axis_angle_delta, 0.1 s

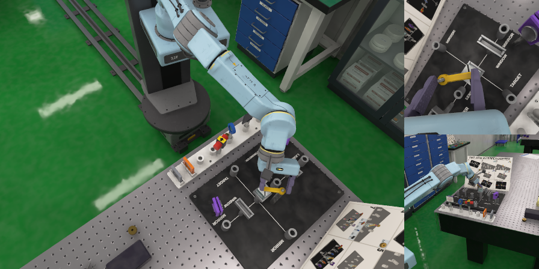R 851 -23 122, 54 -31 -79, -51 -86 -1, 62. Camera 1010 -309 860, -44 22 -87, 40 92 3

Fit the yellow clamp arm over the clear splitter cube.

position: 0.0 0.0 0.0; rotation: -0.12 0.99 -0.07 0.1; gripper: 5.2
